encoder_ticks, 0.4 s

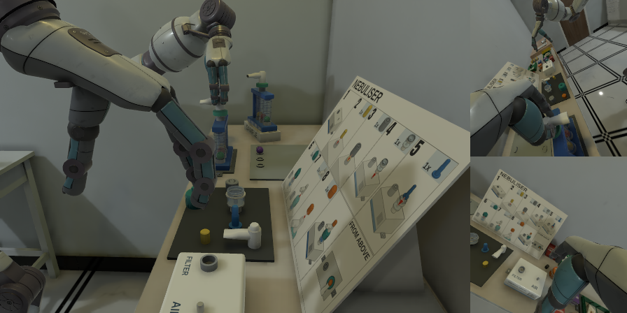R joints 62 56 -32 128 -134 91 -132, 638 -267 1029, 0 0 -100, 100 0 0, 119, tips 21 -14 152, 30 130 154, 6 130 155. L joints 53 47 -9 102 88 -97 -48, 642 339 995, 1 -4 -100, -23 97 -4, 14, tips 22 -40 153, 30 -74 154, 6 -77 153. Torso joints 473. Base. Camera 774 -576 1187, -8 92 -38, 100 8 -2
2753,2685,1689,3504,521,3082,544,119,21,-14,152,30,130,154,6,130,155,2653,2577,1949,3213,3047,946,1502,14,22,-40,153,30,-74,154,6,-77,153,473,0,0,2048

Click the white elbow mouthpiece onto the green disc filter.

2760,2680,1687,3499,521,3087,541,119,21,-14,152,30,130,154,6,130,155,2640,2572,1942,3200,3037,957,1484,1,24,-64,145,29,-60,149,7,-69,151,471,0,0,2048
